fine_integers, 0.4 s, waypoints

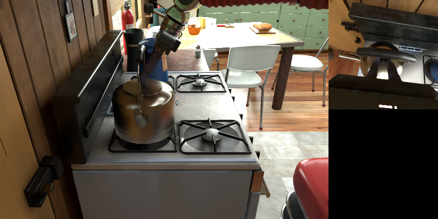R 179 721 222, 0 50 -86, 100 -1 0, 27. Camera -630 631 555, 87 3 -49, 2 -100 -2
17928,72096,22158,-19303,-19180,-5235,2682

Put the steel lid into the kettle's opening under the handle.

17935,71967,21749,-19295,-19159,-5242,3779
